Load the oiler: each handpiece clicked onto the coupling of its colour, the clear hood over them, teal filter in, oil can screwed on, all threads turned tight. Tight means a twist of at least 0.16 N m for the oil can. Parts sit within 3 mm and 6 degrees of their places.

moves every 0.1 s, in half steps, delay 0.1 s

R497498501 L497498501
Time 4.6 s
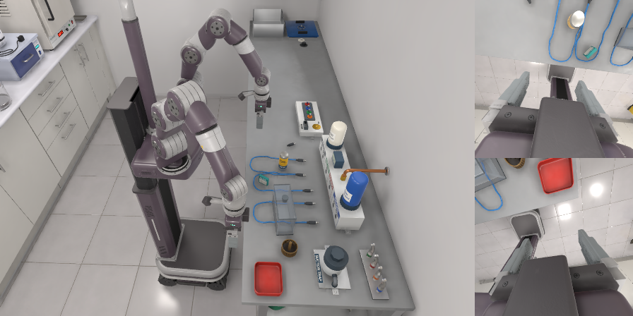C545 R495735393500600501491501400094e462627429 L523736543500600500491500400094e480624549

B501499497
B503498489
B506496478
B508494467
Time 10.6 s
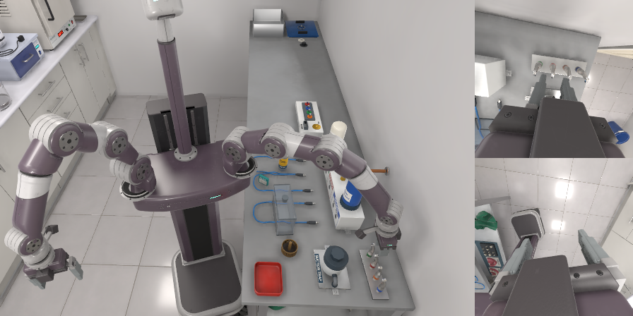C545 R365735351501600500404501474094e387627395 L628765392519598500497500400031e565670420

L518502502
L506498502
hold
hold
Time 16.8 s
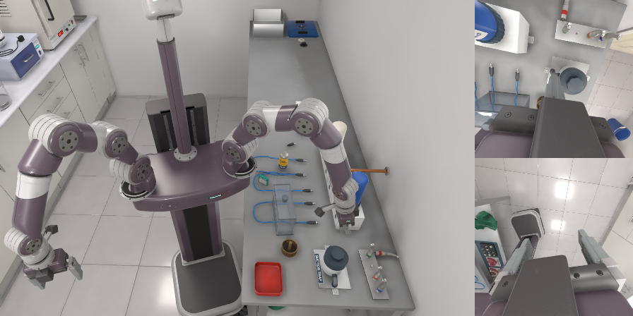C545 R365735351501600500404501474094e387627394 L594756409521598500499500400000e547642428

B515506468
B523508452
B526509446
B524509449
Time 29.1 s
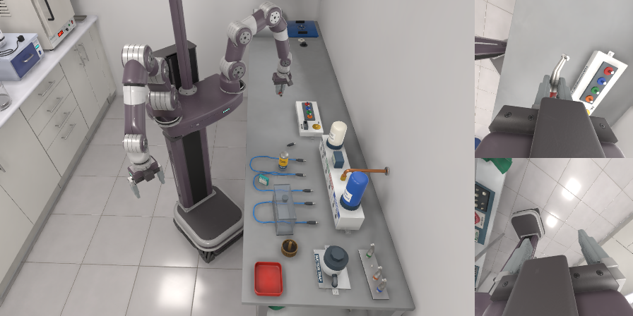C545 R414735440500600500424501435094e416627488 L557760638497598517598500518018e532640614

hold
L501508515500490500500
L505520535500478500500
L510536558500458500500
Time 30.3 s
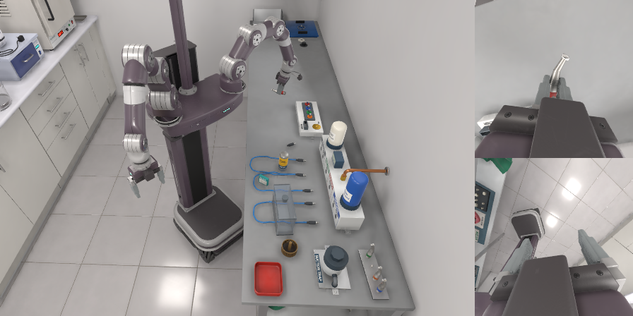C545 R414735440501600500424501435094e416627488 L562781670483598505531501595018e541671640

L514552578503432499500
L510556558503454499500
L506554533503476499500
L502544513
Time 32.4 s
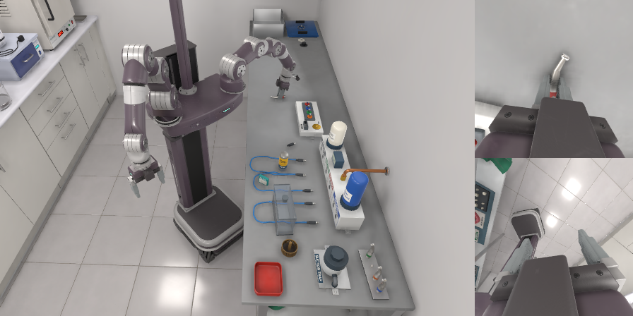C545 R414735440500600500424501435094e416627488 L565801685483599498489500599018e541697648

hold
L499498497500500500522
hold
hold
hold
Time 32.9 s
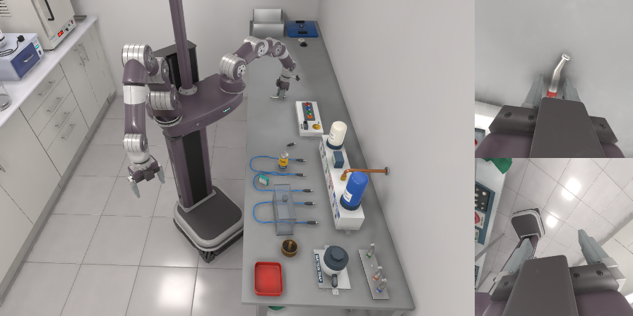C545 R414735440500600500424501435094e416627488 L565801685483599498489500599040e541697648

L500496500501500498500
L500494500501500490500
L500492500502500482500
L501492498501500477500
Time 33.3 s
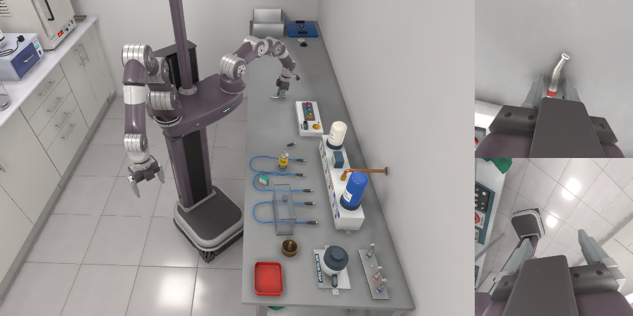C545 R414735440500600500424500435094e416627488 L565801685487599499489500599040e540693649

L501490498502500473500
L501488498502500469500
L501486498502500467500
L503484499503498465500
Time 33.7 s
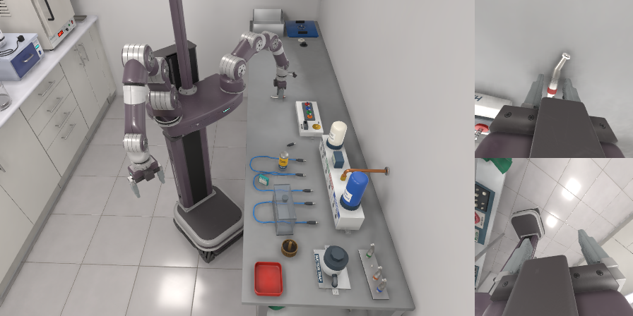C545 R414735440500600500424500435094e416627488 L565799685504600500489500599040e536688650

L503484499503498465500
L500484500503500465500
L500482500504500463500
L503482499504500463500
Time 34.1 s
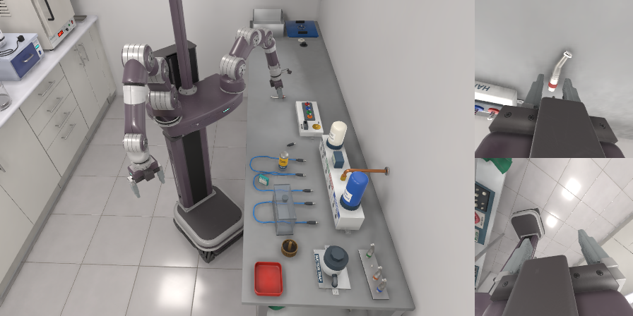C545 R414735440500600500424500435094e416627488 L566796685528596503489500599040e528684650

L504482499504500463500
L503484499503502465500
L503484499502502467500
L502484501502500469500
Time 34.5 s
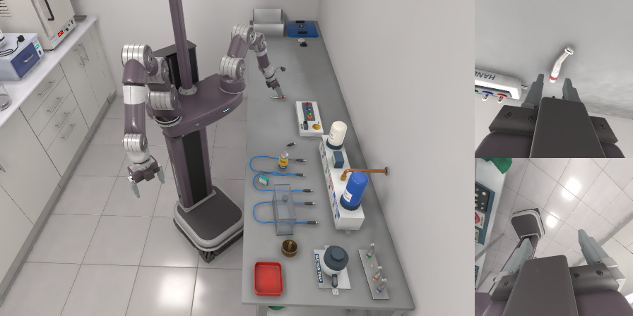C545 R414735440500600500424501435094e416627488 L566792685554584506489500599040e516688645

L500484500503500472500
L501488498504500476500
L501490498501500484500
L501494498501500492500
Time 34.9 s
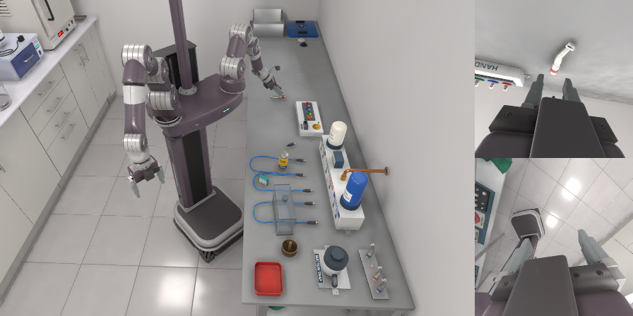C545 R414735440500600500424501435094e416627488 L566790686567573508489500599040e511691643

hold
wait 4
L501500498
hold
hold
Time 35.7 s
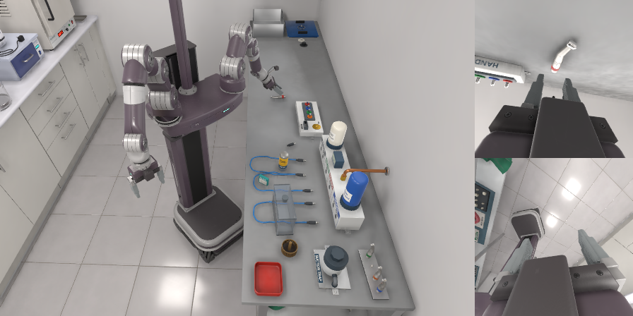C545 R414735440500600500424501435094e416627488 L566789685570571508489500599040e511692643

hold
L502512501500504500500
L506528502500508500500
L504538501
L502538501
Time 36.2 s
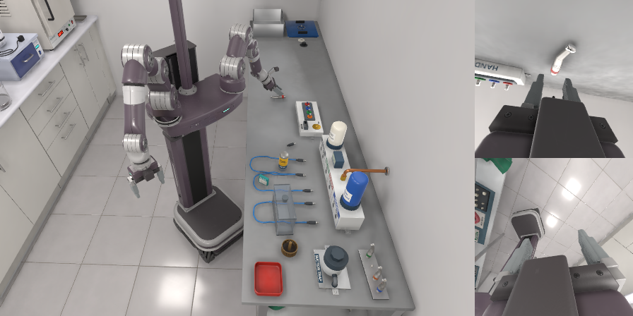C545 R414735440501600500424501435094e416627488 L567792686570571506492500600040e511695644

L500530500
L499520497
L498510499
hold
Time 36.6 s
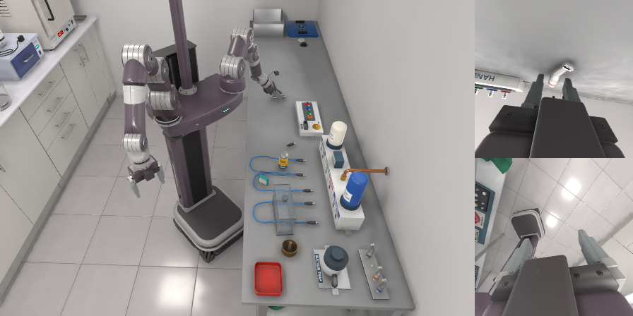C545 R414735440500600500424501435094e416627488 L567799686570571505492500600040e511701645

hold
L501498498500500500460
hold
hold
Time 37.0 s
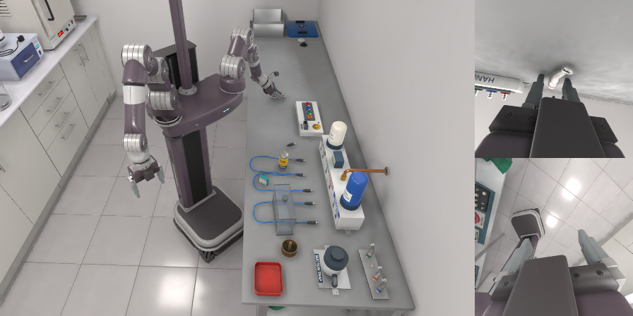C545 R414735440500600500424501435094e416627488 L567799686570571506492500600025e511702645

hold
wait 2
L500490500
L500482500
L498472499
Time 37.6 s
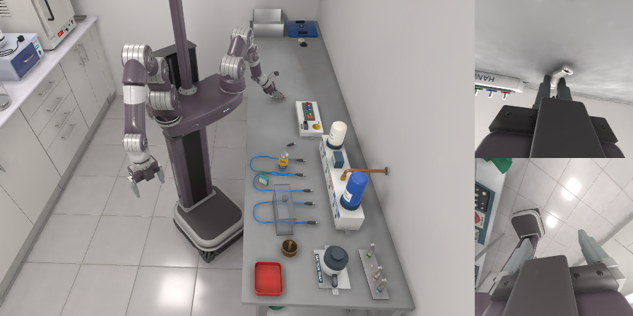C545 R414735440500600500424501435094e416627488 L567798686570571506492500600017e511701645

L499468497499502502500
L497470495496506511500
L494476492492512525500
L492480493491516533500
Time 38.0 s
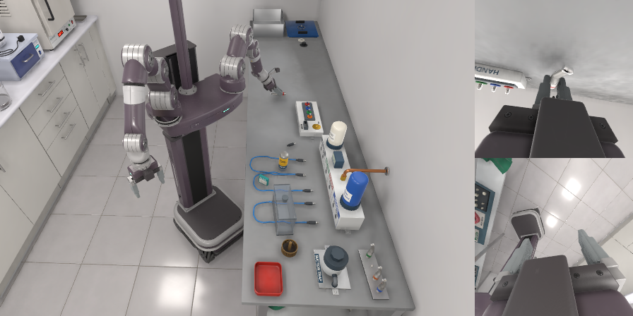C545 R414735440500600500424501435094e416627488 L567793685566575502495501600017e512695645

L494482494494516536500
L491486495498514537500
L491486495501514536500
L490488497505516535500
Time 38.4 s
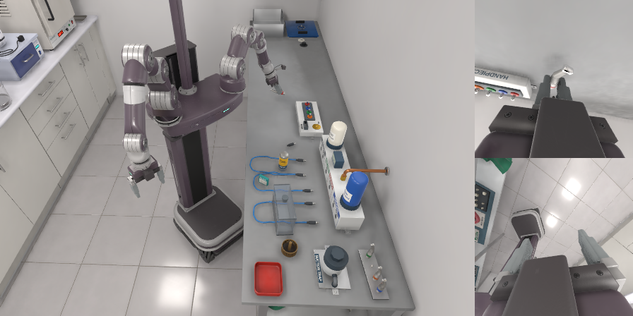C545 R414735440500600500424501435094e416627488 L565790684545589493505505600017e518685649

L490490497510516535500
L490492497513516532500
L492492499515518530500
L494492500520520528500
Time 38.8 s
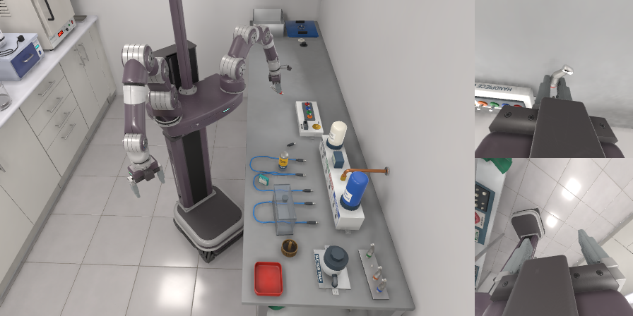C545 R414735440500600500424501435094e416627488 L563788684520598497517500598017e527678648

L493490502524522523500
L496490501525524514500
L498490499525526508500
L501492498523528501500
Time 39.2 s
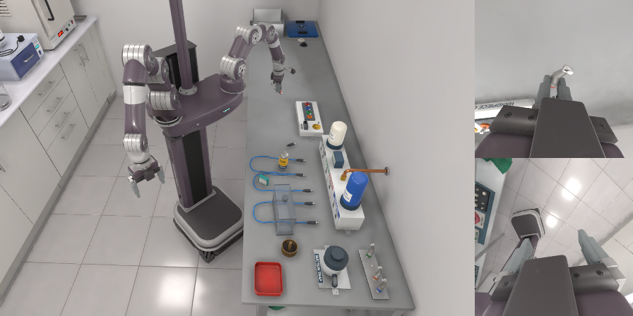C545 R414735440500600500424500435094e416627488 L562787684509599509532488594017e531675645

L501494498520532496500
Re498500499 L501494498517532493500e488494486
L503494499517532493500
L503494499519532494500
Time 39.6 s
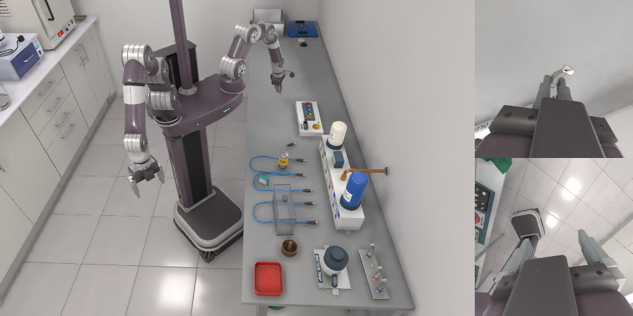C545 R414735440500600500424501435094e416627488 L563785684517596522554472580017e530672641

L503494499519532494500
Re500498500 L503494499519532494500e472512470
L501494498520530496500
L501492498523530499500
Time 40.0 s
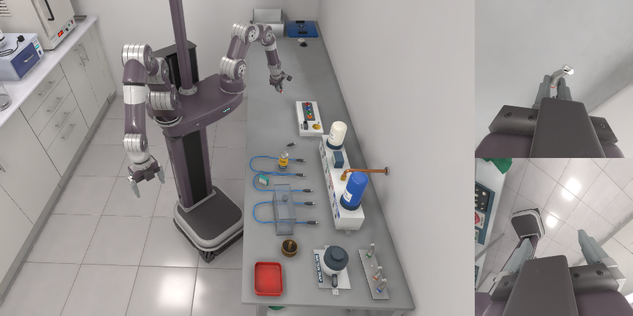C545 R414735440500600500424500435094e416627488 L564785684525592530567462563017e527672638

L501492498525528502500
L500494500526526504500
L500496500527524507500
L500498500528522511500
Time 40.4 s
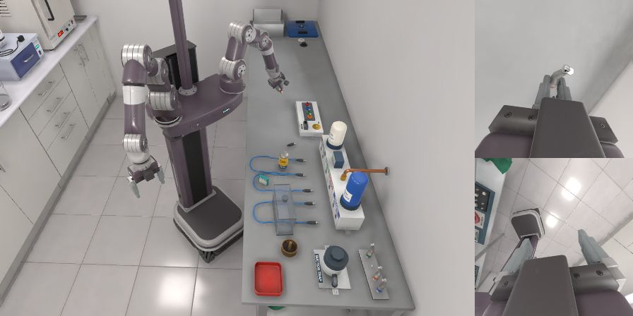C545 R414735440500600500424501435094e416627488 L564783684530586541578454541017e522676631

L498500499529522514500
L497502501528520518500
L498504499527516519500
L496504501527514521500
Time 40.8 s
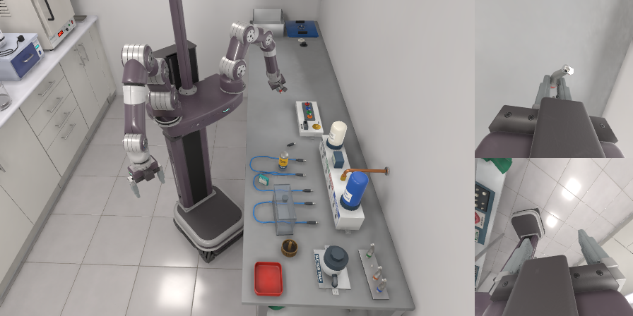C545 R414735440500600500424501435094e416627488 L563784684527580553588457519017e527675631

L496504501526514523500
L496504501525514525500
L496506499525512527500
L496506501522510528500
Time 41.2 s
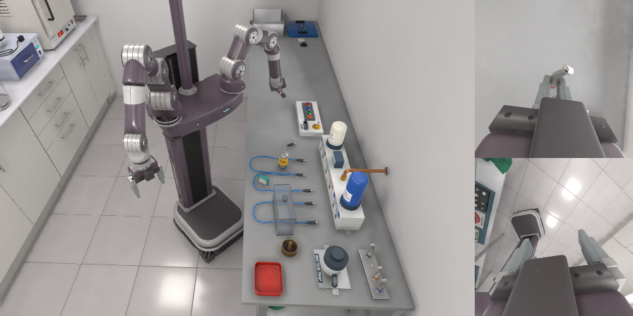C545 R414735440500600500424501435094e416627488 L563785684520574565596471503017e533677631

L496506499521510532500
L496504499519510532500
L494506498518508529500
L496516501511504518500
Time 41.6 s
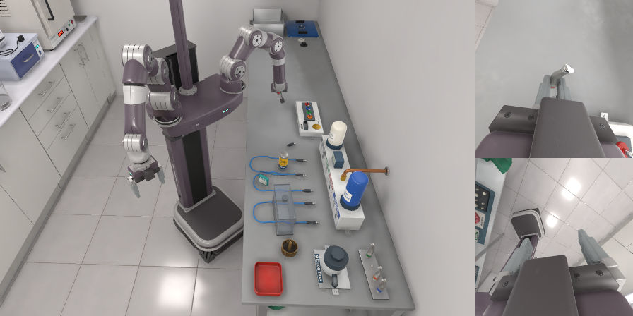C545 R414735440500600500424501435094e416627488 L562787684509567574600494494017e540681629

L498528499
L500530500
L500522500
L498510499
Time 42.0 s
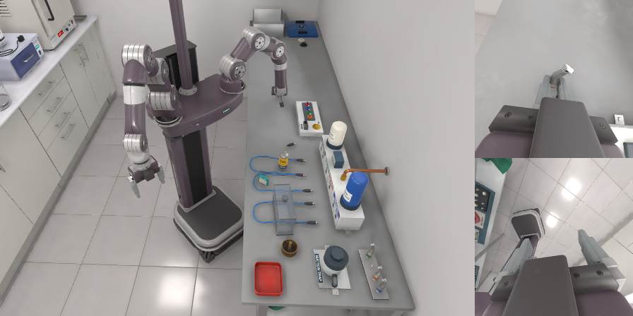C545 R414735440500600500424501435094e416627488 L562792684505565576600500493017e543688628

hold
hold
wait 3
L500502500
L500504500
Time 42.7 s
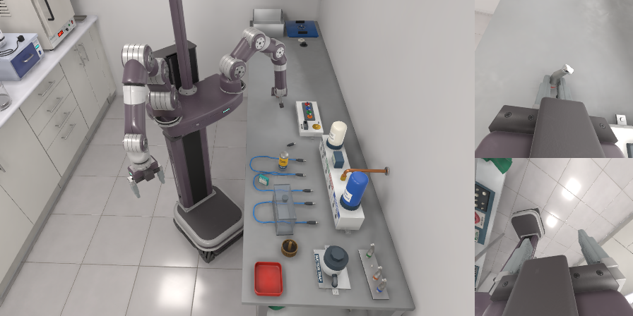C545 R414735440500600500424501435094e416627488 L562793684506565576600500493017e543689629

L500506500
L498508499
L498508499
L498508499
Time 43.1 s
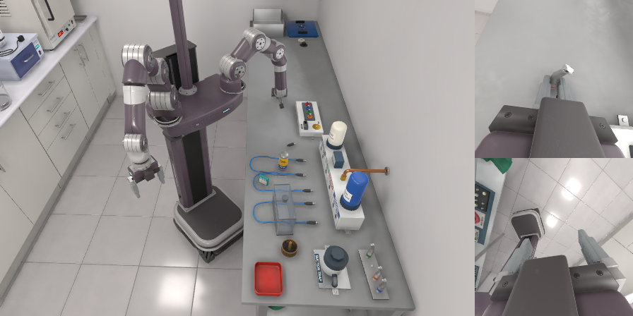C545 R414735440500600500424501435094e416627488 L562795684506565576600500493017e543691629

L498498499
hold
hold
hold
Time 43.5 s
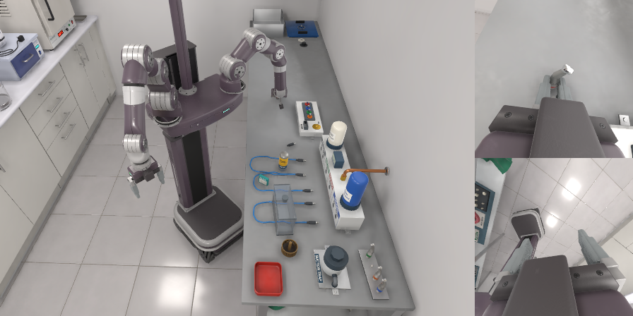C545 R414735440500600500424501435094e416627488 L562795684506565576600499493017e543691629

hold
hold
L500498500500500500523
hold
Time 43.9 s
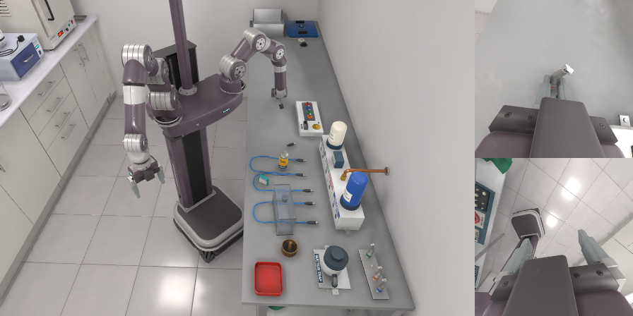C545 R414735440500600500424501435094e416627488 L562795684506565576600500493036e543691629

hold
hold
hold
L498492493
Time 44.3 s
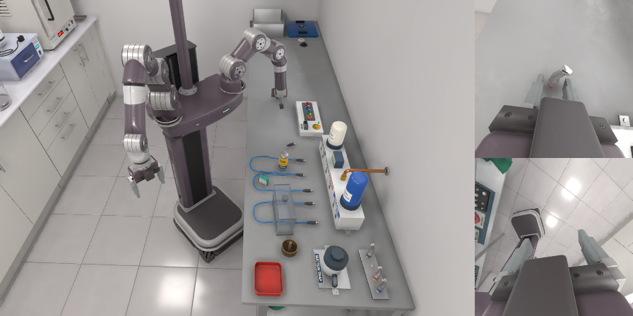C545 R414735440500600500424501435094e416627488 L562795684506565576600500493040e543691629

L497482484
L495466475
L496448467
L495432463
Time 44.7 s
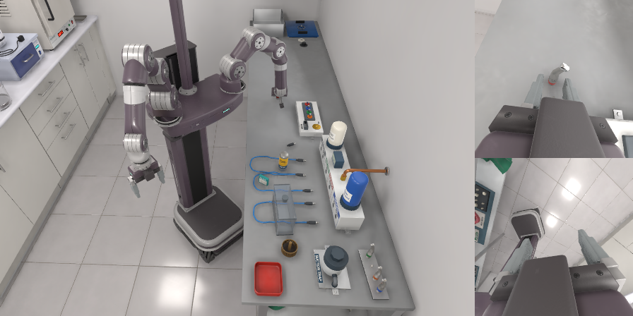C545 R414735440500600500424500435094e416627488 L561789680506565576600500493040e543684626

L497420465
L497434476494500494500
L499462489485498480500
L501482498480494472500
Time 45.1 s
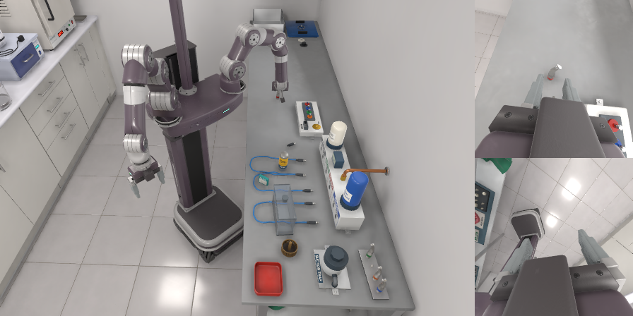C545 R414735440500600500424501435094e416627488 L561776674510568573599493493040e539670622

L504488499476494469500
L504490499476494469500
L504492499476494469500
L504494499476496469500
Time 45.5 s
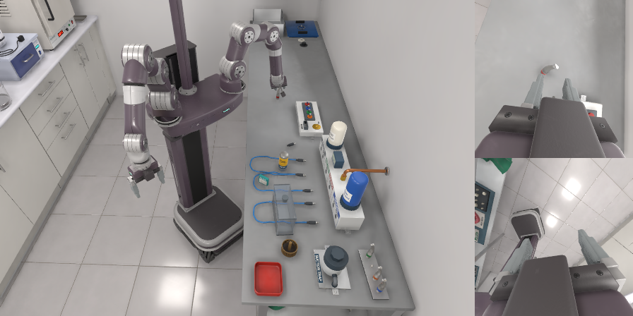C545 R414735440500600500424501435094e416627488 L562774674523575562595470500040e531665624

L505494497475496468500
L505494497474494470500
L504492499474494470500
Re502500501 L503494503473488479500e480494517
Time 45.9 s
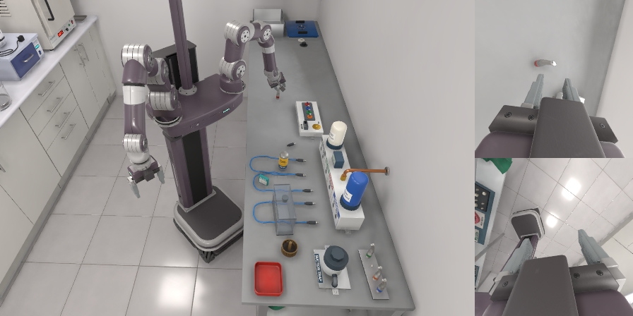C545 R414735440500600500424501435094e416627488 L563773674536578551588453509040e524664624

L499496508474480489491
L500500513473476498500
L501500515474474502500
L499500515475472505500
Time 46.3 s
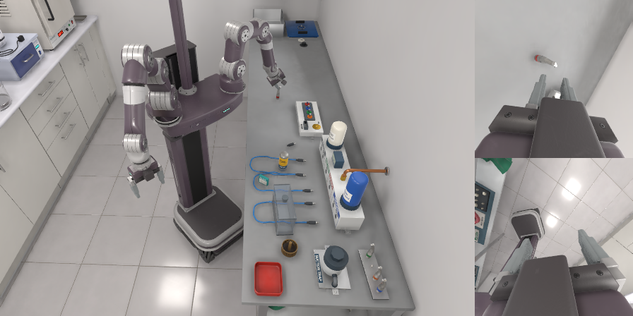C545 R414735440500600500424501435094e416627488 L563773676535585540580451534031e522663628

Re500502500 L499496515476472503500e513490523
Re500504500 L498498514476472503500e521486532
Re499504502 L498498514478472503500e530478544
Re499504502 L497498516480474504500e536474550
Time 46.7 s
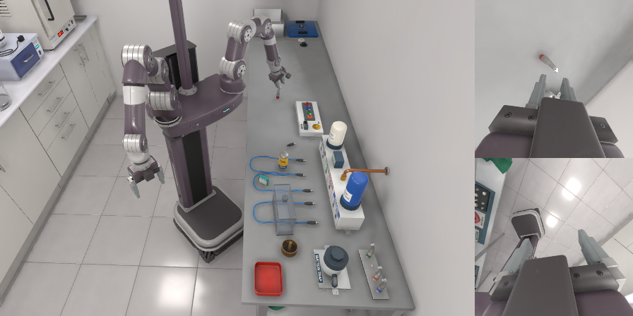C545 R414735440501600501424501435094e416627488 L563773679525592531572461557031e526660635

L498500514479472506500
L498502514479470506500
L498498514479470506500
L496498513481470506500
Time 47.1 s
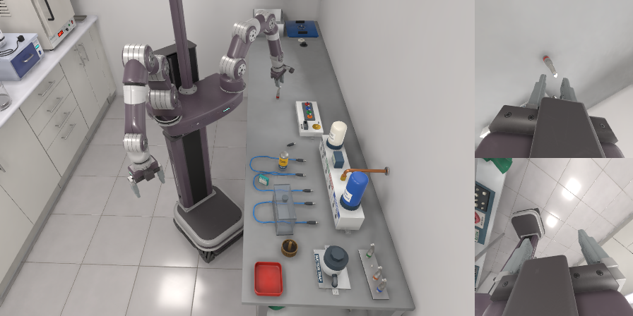C545 R414735440500600500424501435094e416628489 L563773682517596522561472574031e530658640

L498498514480470508500
L498500512480470508500
L498498512482468509500
L498500508484468510500
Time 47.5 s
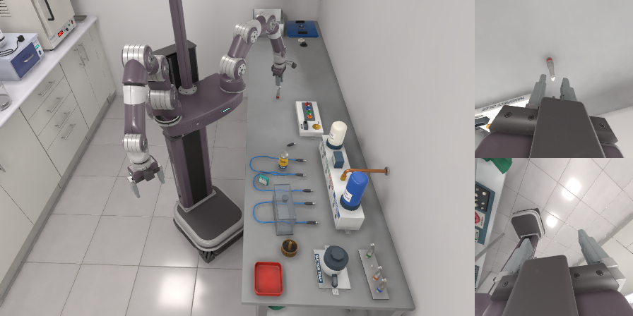C545 R414735440500600500424501435094e416628489 L562773684508599510544487589031e531661644

L498498506484470511500
L497498501486476510500
L498498499492486506500
hold
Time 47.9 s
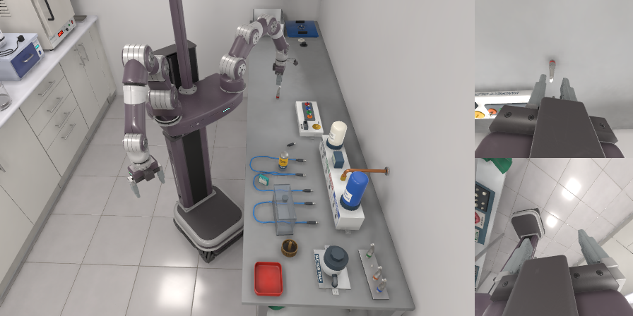C545 R414735440500600500424501435094e416628489 L562773685500600500525500597031e533666647

hold
L496508494500488500500
L493520489500478500500
L495536490503476499500
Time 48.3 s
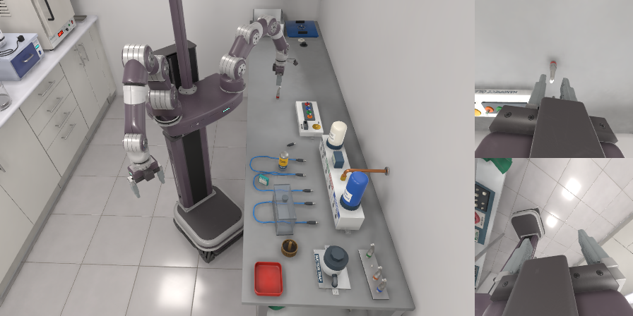C545 R414735440500600500424501435094e416628489 L561775685500600499519501598031e533666647

L499548496503478499500
L499564497
L498572499500496500500
L500568500
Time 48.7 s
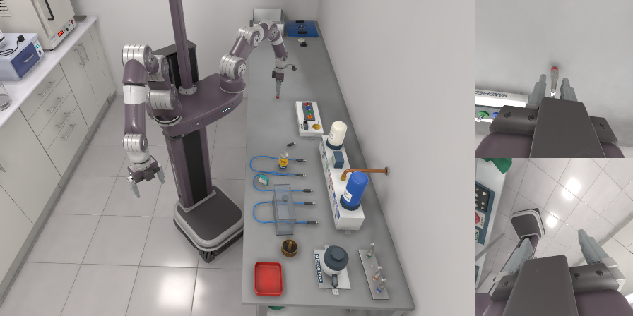C545 R414735440500600500424501435094e416628489 L561788684500600500507500600031e535677649

L500556500
L500540500
L498526499
hold
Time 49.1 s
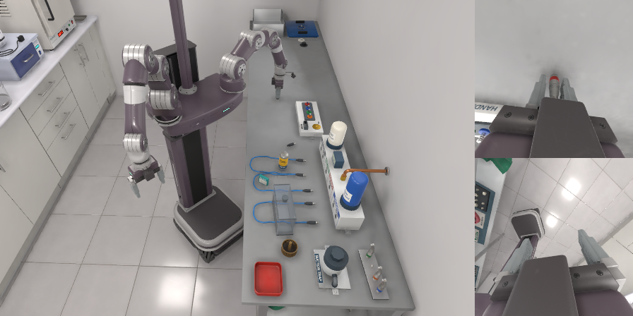C545 R414735440500600500424501435094e416628489 L561798684500600500507500600031e536685650

L498502499
hold
L499498497500500500469
hold
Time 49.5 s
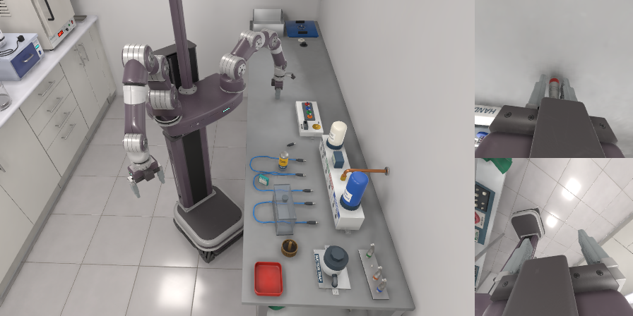C545 R414735440500600500424501435094e416628489 L561799684500600500507500600019e535686650

hold
L500498500
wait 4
L498478499
L498454499
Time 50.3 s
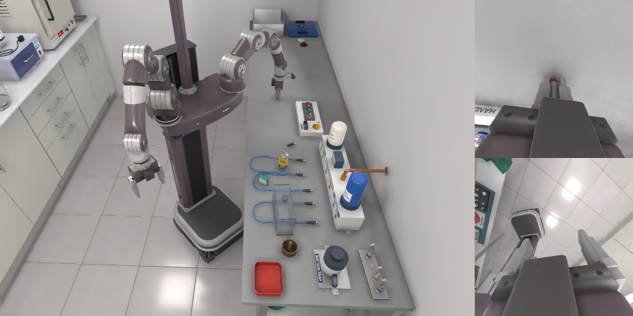C545 R414735440500600500424501435094e416628489 L561798684500600500507500600019e535684650

L498426499
L499404496500504500500
L506388494500520500500
L515384486497540501500
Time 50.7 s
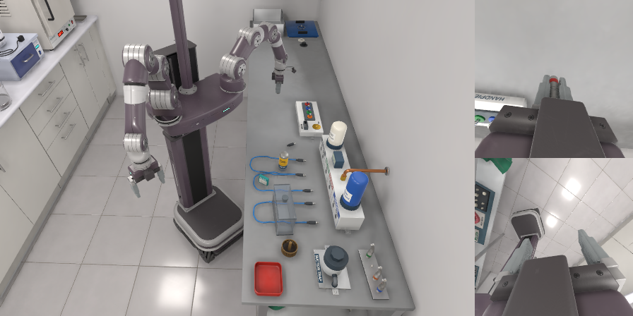C545 R414735440500600500424500435094e416627489 L561785684500600501508499600019e534673648

L535394471497560501500
L557412455499572502500
L573440444499578502500
L581462438497580501500
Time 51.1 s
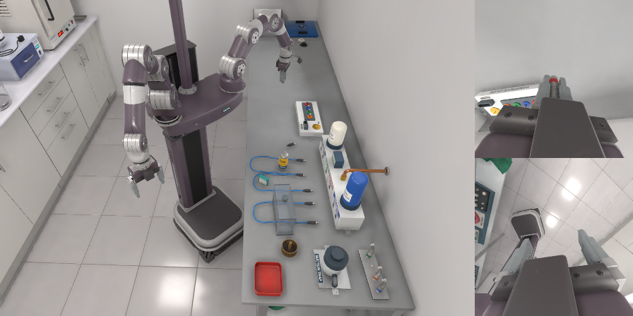C545 R414735440500600500424500435094e416627489 L570762678500600501551499586019e537657639

L584482437498580499500
L586494436499580497500
L589506434498580499500
L590514433500578500500
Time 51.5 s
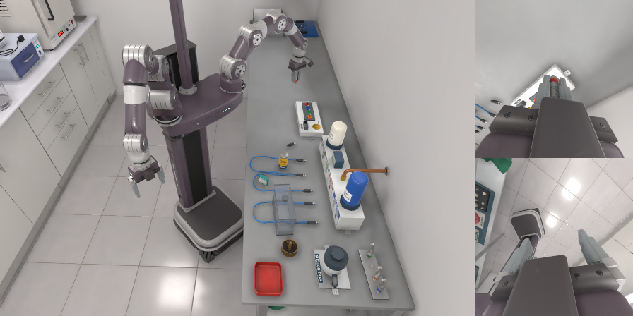C545 R414735440500600500424501435094e416628489 L585759666500600500586500551019e543657633

L581534438500568500500
L567552448499556497500
L540566469499536497500
L514564488499518497500
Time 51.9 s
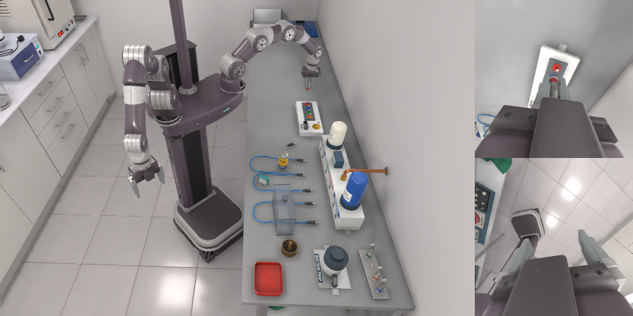C545 R414735440500600500424501435094e416628489 L602766654499600500600501504019e554667627

L500552500
L497534501
L497516501
hold
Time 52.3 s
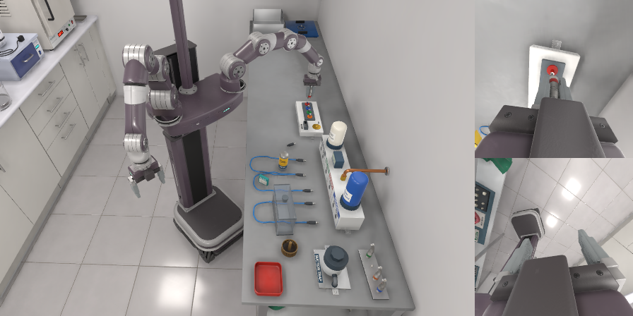C545 R414735440500600500424501435094e416628489 L605777653500600500600500496019e557677627

hold
hold
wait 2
L496496501
hold
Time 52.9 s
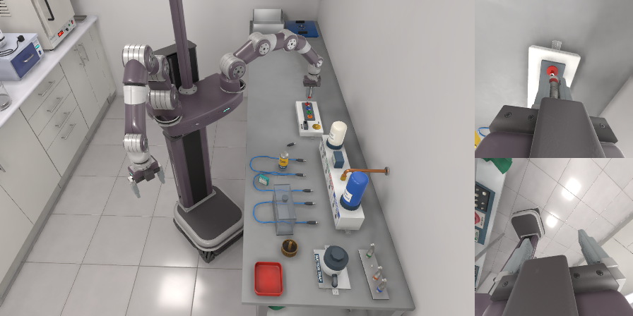C545 R414735440500600500424501435094e416628489 L605778653500600500600500496019e557677627

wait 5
L496498499
L494500498
L494504498
L496508499
